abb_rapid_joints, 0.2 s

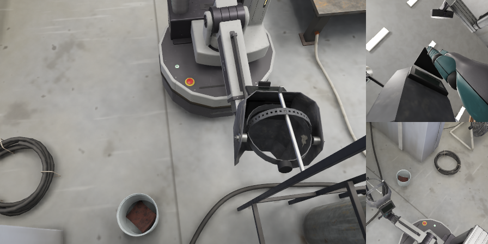R joints -3 70 31 -1 111 -5, 557 47 564, 59 0 81, -81 2 59, 26, tips 55 104 75, 27 140 92, 4 148 98, -18 141 92, -39 120 82. Torso joints 12. Camera 900 -301 1433, -39 6 -92, 12 99 1
MoveAbsJ [-3.4,69.9,31.0,-0.9,110.8,-4.8], vmax, fine, tool0;
g_MoveTo 25.6;
Set_thumb [55.2,103.5,74.7];
Set_index [26.7,140.0,92.2];
Set_middle [4.4,148.2,98.1];
Set_ring [-17.8,141.2,92.3];
Set_little [-39.4,120.1,81.6];
Set_torso [11.7];

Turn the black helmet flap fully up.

MoveAbsJ [-4.0,71.4,23.2,-1.2,111.7,-4.5], vmax, fine, tool0;
Set_thumb [55.7,104.2,74.6];
Set_index [26.8,139.5,92.5];
Set_middle [4.4,148.6,98.8];
Set_ring [-17.7,141.5,91.8];
Set_little [-39.3,120.0,81.4];
